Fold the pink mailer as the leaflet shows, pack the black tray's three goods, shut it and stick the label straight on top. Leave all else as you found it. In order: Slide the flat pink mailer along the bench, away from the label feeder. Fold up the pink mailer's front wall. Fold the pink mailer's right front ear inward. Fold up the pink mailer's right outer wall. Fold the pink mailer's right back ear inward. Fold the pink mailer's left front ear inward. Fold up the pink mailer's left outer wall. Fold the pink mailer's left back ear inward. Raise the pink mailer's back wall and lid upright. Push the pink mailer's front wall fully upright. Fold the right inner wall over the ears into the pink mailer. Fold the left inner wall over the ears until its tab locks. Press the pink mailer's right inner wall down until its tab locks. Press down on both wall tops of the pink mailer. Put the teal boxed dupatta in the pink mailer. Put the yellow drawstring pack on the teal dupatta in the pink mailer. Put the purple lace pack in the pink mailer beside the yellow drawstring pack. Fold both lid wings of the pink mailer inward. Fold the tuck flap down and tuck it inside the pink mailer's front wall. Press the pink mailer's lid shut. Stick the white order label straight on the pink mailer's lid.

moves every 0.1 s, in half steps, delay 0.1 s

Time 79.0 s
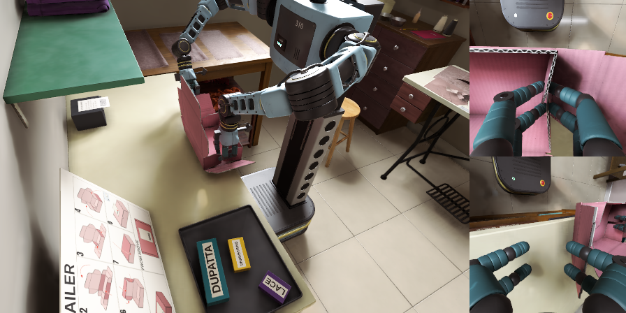C546 R459667496525582448534442426047t519468616i519532615m481531616r481468615e483582579 L497672418494600497544500410000t518503627i519490628m481493627r481507628e541575371

R539466420476500490500e485506481
R539470422482500491500e483508478
R539478422e476502473
R537488424501500502500
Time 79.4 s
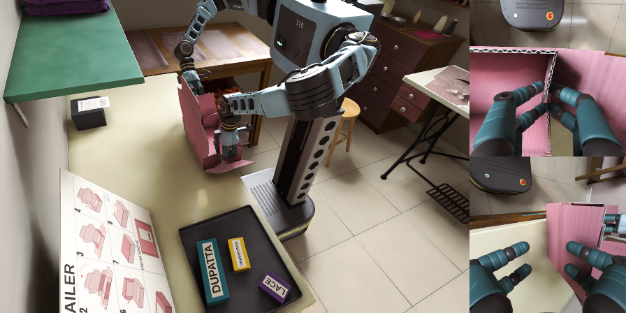C546 R466662483530573438531431434047t519468616i519532615m481531616r481468615e480583576 L497672418494600497544500410000t518503627i519490628m481493627r481507628e541574371

R537500426517500508500
R532510434529500514500
R525516449534500518500i500501500
R520520462537500518500m500501500
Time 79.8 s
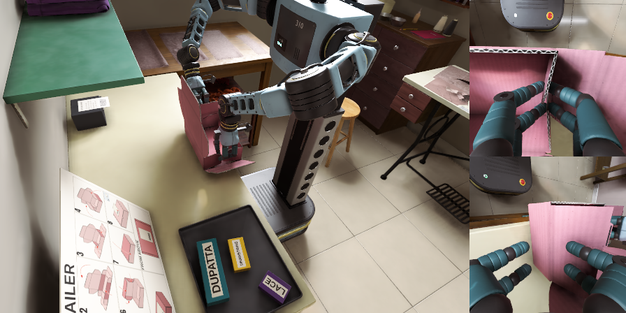C546 R471662471526580446534440428047t519468616i519531615m481531615r481468615e474582567 L497672418494600497544500410000t518503627i519490628m481493627r481507628e541575371

R515524473540500519500e459464409
R511524480542500519500
R507522485544500521500
R505520489545500523500i500502501m500503501
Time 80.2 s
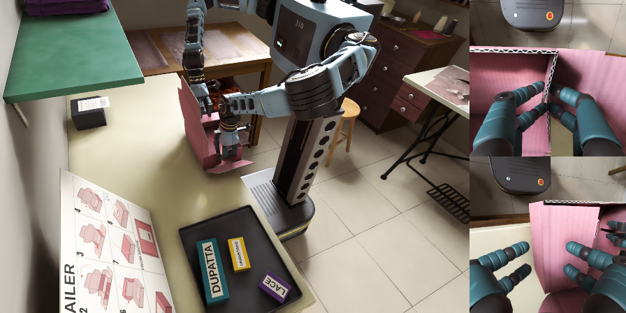C546 R473666466517592465539462416047t519468616i519531615m481530615r481468615e467576553 L497672418494600497544500410000t518503627i519490628m481493627r481507628e541575371

R503518493545500523500
R502514496537500518500m500503502
R502508499522500511500
hold
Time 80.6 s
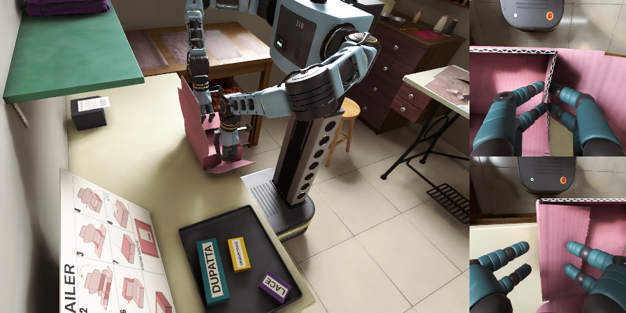C546 R474669466506599488542487410048t519468616i519532616m481532616r481468615e464572537 L497672418494600497544500410000t518503627i519490628m481493627r481507628e541575371

hold
Rm500501500
R501500502
hold
R501502502502500506500t500505496i500495496m500495496r500505496
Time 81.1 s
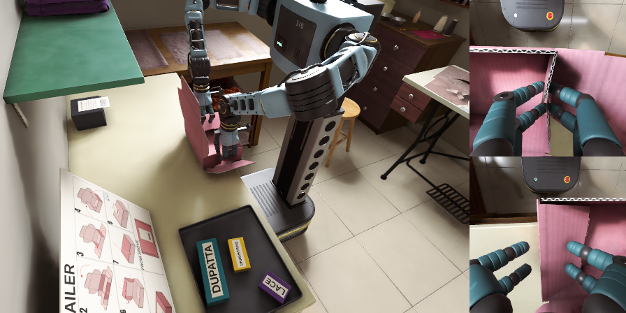C546 R473669466504599490542489410048t519468616i519533616m481533616r481468615e464572534 L497672418494600497544500410000t518503627i519490628m481493627r481507628e541575371

R500508500503500515500e499510488
R500514500504500524500t500504496i500495496m500495496e499514481
R500516500506502530500t500502497i500496496m500496496r500503497e499516474
R499518503501502533500t500502498i500499500r500503498e498516479
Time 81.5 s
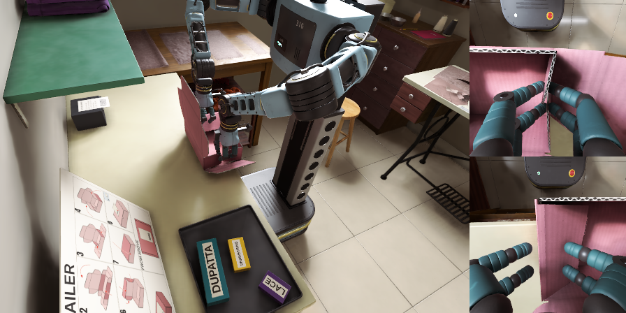C546 R473670466496600492543495410039t519473612i519528612m481528612r481473612e464573533 L497672418494600497544500410000t518503627i519490628m481493627r481507628e541575371

R496520505494500533500t500503498i500501501m500497498r500503498e499528496 Le497504499
R495520506488500535500t500504499m500497498r500503498e501538509
R494522509485500535500m500496499r500503499e501542516
R496518508485500535500t500505499r500504499e504548517
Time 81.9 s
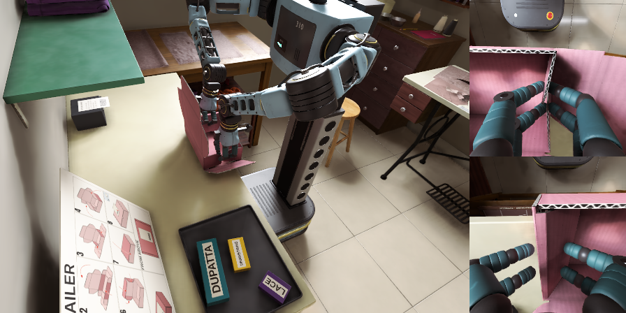C546 R472673466476597489543500410035t519477609i519528612m481525610r481476609e464577532 L497672418494600497544500410000t518503627i519490628m481493627r481507628e541575371

R497516507488500535500t500505500m500495500r500505500e505546507
R498512504490500536500t500505500m500495500r500505500e505542497
R498510504492500534500t500505500m500495500r500505500
R499508503493498529500t500505500m500499500r500505500
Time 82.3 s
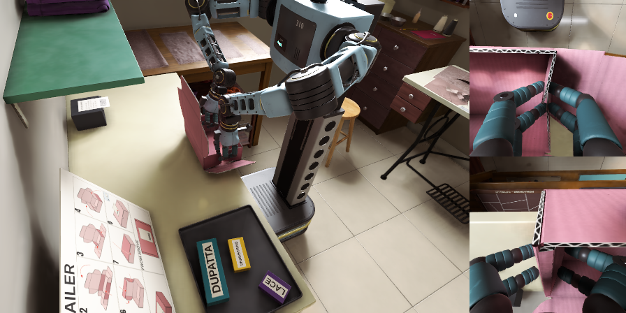C546 R471676467458589482543502410030t519482609i519528612m481520609r481481609e464584533 L497672418494600497544500410000t518503627i519490628m481493627r481507628e541574371

Rt500505500m500501500r500505500
Rt500505500r500505500
Rt500504500r500505500
Rt500501500m500499500r500503500
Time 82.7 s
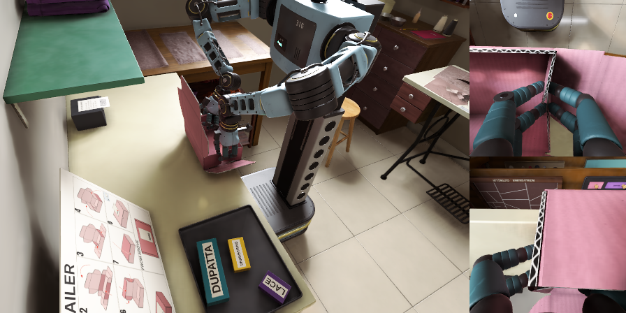C546 R471676467449584480543504410024t519488609i519529613m481520610r481486609e465588531 L497672418494600497544500410000t518503627i519490628m481493627r481507628e541574371

Rt500502497i500492497m500493496r500504496
Rt500506495i500485494m500487493r500508493
Rt500508493i500481490m500485490r500512490
Ri500483491
R501500502i500485492m500489492e501506504
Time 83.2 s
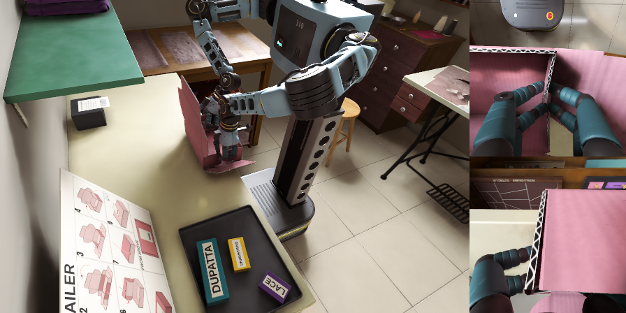C546 R471676467449584480543504410019t519490608i519525612m481517608r481488608e465588532 L497672418494600497544500410000t518503627i519490628m481493627r481507628e541574371

R501502502t500506495i500487493m500489493e503514508
R502502499i500490495m500491495r500510493e503518512
R502502499t500505498e504516509
R502502499t500504498i500494497
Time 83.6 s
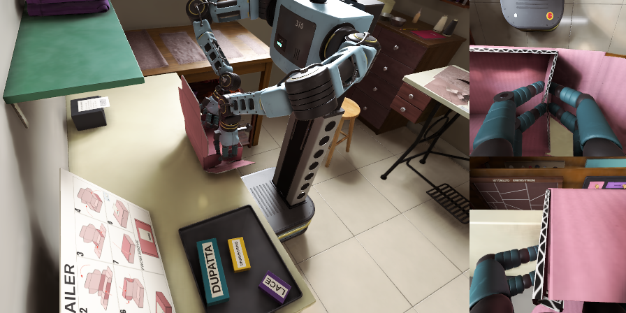C546 R471677467449584480543504410010t519492606i519519609m481514606r481491606e465589533 L497672418494600497544500410000t518503627i519490628m481493627r481507628e541574371

Rr500508494
hold
hold
R486502490 L480504492
R469502483 L459504482
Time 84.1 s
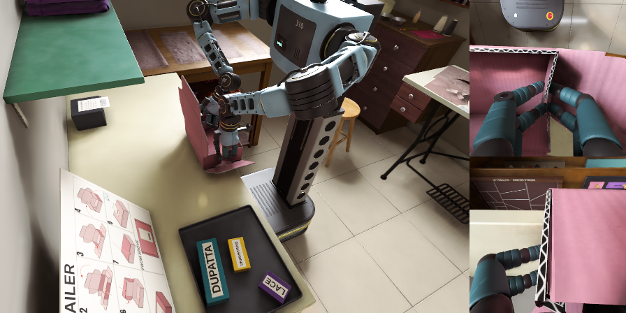C546 R470677467449584480543504410009t519493606i519518609m481514606r481491606e465590534 L497672418494600497544500410000t518503627i519490628m481493627r481507628e541574371

R454502478 L441504475500498500500
R450500476 L436504471
R449500479500498500500 L435504472
R449500479 L439504474500498500500
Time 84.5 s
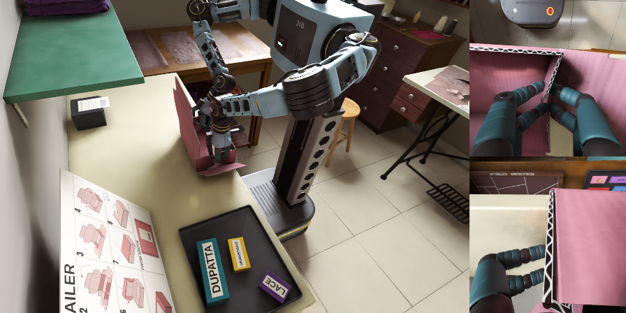C546 R464677464449584480543504410009t519493605i519518609m481513605r481491606e465590533 L489672415494600497545500411000t518504628i519490628m481493627r481507628e539576373

R451500478m500493497 L457504483
R454502478500498500500
R468504485 L492502496
R483508492e499496488
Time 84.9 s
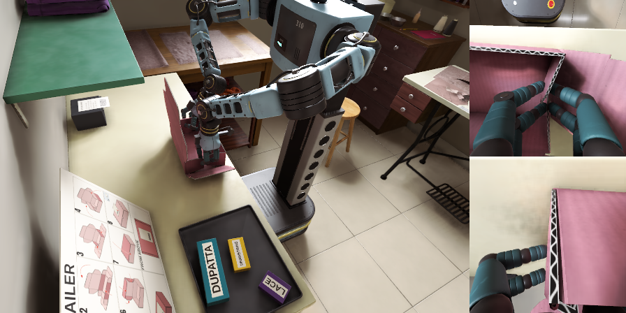C546 R456677460450584479544504410008t519494605i519518609m481513605r481492605e465589533 L481672412494600497545500411000t518504628i519490628m481493627r481507628e537577375

R496510498e500502490
R500514500e500504490
R500516500r500507496
R500520500i500497499
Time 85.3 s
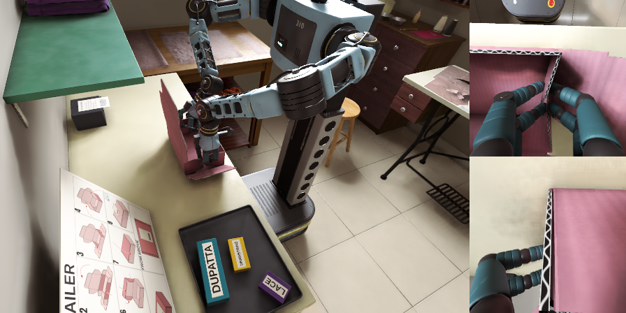C546 R454677459449584479545504411006t519494605i519516608m481513605r481492605e465588532 L481672411494600497545500411000t518504627i519490628m481493627r481507628e537577375

Ri500495497m500493496
hold
hold
R504518499t500501500i500498499m500496499r500503499
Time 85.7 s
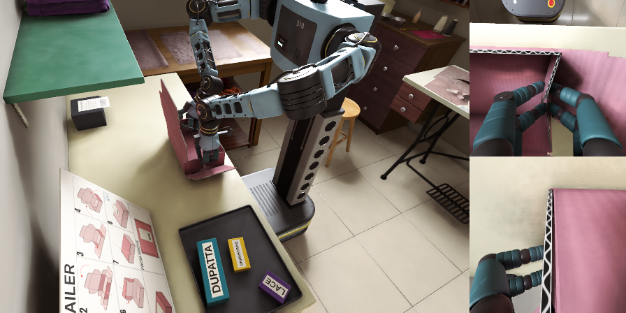C546 R454678459450584478545504411005t519494604i519515607m481513603r481493603e465588532 L481672411494600497545500411000t518504627i519490628m481493627r481507628e537577375

R509518499502504499500t500500501i500501501m500500501r500500501 L500500500
R511522498t500498500i500503501m500502501r500498501 Le498494501
R509524499t500498500m500502501
R506526498m500502500r500499500
R506528498i500499500
